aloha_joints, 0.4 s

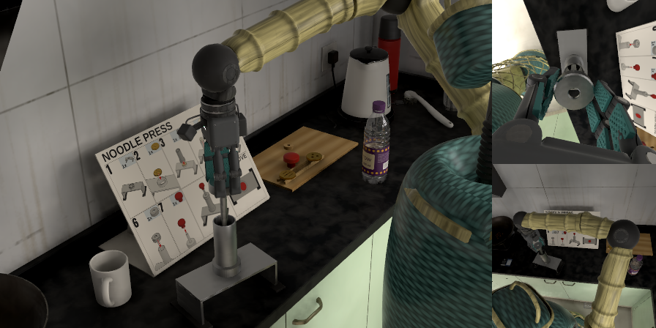R joints 130 4 85 103 -51 -80 -156, 461 258 1091, 0 -1 -100, 95 -33 0, 54. Torso joints 500. Base. Camera -529 912 1770, 71 -51 -48, -60 -80 -3
[2.275, 0.065, 1.488, 1.806, -0.885, -1.404, -2.731, 0.48, 0.500, 0.000, 0.000, 0.000]

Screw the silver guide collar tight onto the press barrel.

[2.244, 0.056, 1.456, 1.845, -0.927, -1.353, -2.706, 0.39, 0.499, 0.000, 0.000, 0.000]
